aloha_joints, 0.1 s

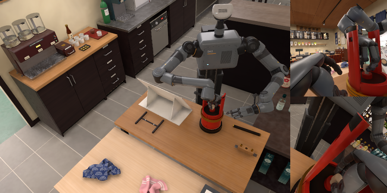R joints 55 60 -55 120 113 -79 -70, 402 -73 206, 0 1 -100, -71 70 1, 20, tips 17 27 123, 25 64 125, 6 63 124, -13 40 67. L joints 17 49 -28 111 115 -48 -30, 472 35 192, -26 -70 -66, -57 67 -49, 23, tips 16 -19 123, 26 -74 124, 6 -44 75, -13 -40 67. Torso joints 776. Base. Camera 1499 -364 1361, -73 -11 -68, -4 99 -12
[0.298, 0.850, -0.487, 1.936, 2.011, -0.835, -0.520, 0.24, 0.016, -0.019, 0.123, 0.026, -0.074, 0.124, 0.006, -0.044, 0.075, -0.013, -0.040, 0.067, 0.953, 1.039, -0.961, 2.095, 1.973, -1.387, -1.219, 0.21, 0.017, 0.027, 0.123, 0.025, 0.064, 0.125, 0.006, 0.063, 0.124, -0.013, 0.040, 0.067, 0.776, 0.000, 0.000, 0.000]

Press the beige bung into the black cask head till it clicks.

[0.298, 0.849, -0.486, 1.935, 2.011, -0.836, -0.520, 0.24, 0.016, -0.019, 0.123, 0.026, -0.073, 0.124, 0.006, -0.044, 0.075, -0.013, -0.040, 0.067, 0.953, 1.039, -0.961, 2.094, 1.973, -1.387, -1.219, 0.15, 0.017, 0.028, 0.123, 0.025, 0.059, 0.125, 0.006, 0.058, 0.124, -0.013, 0.040, 0.067, 0.776, 0.000, 0.000, 0.000]
